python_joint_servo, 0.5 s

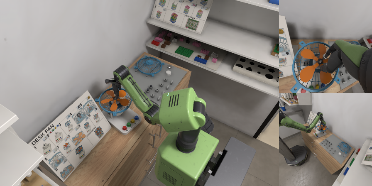R joints 44 10 91 -114 30, 604 -239 1002, -17 20 -96, 80 -54 -25, 21, tips 15 22 124, 15 72 125, 7 44 74, -10 40 66. Torso joints 711. Base. Camera -56 418 2041, 40 -54 -74, -80 -60 1
arm.servo_j([0.770, 0.178, 1.590, -1.992, 0.526])
arm.gripper.move(0.021)
arm.move_thumb(0.015, 0.022, 0.124)
arm.move_index(0.015, 0.072, 0.125)
arm.move_middle(0.007, 0.044, 0.074)
arm.move_ring(-0.010, 0.040, 0.066)
torso.move(0.711)
base.move(0.000, 0.000, 0.000)

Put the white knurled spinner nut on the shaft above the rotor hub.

arm.servo_j([0.542, 0.359, 1.959, -2.002, 0.603])
arm.gripper.move(0.033)
arm.move_thumb(0.015, 0.013, 0.124)
arm.move_index(0.015, 0.080, 0.125)
arm.move_ring(-0.010, 0.041, 0.066)
